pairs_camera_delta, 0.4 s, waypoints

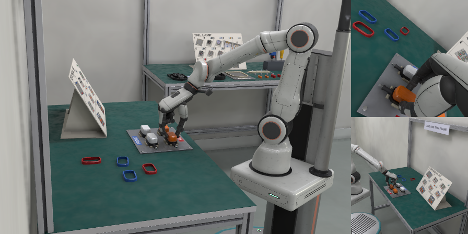R -18 70 1768, -5 94 33, -96 4 -28, 14, tips 22 42 176, 22 90 178, 9 64 89, -14 61 79, -32 59 72. Base. Camera 1459, 4 -95 -31

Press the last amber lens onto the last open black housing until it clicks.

position x=+1 y=+13 z=+4 rotation rx=+0.0 ry=+0.0 rz=-0.3 grip=-13 thumb thumb_x=+4 thumb_y=+43 thumb_z=-18 index index_x=+7 index_y=-42 index_z=-19 middle middle_x=+0 middle_y=+0 middle_z=+0 ring ring_x=+0 ring_y=+0 ring_z=+0 little little_x=+1 little_y=+0 little_z=+0 | base forward=+0 left=+0 turn_left=+0.0
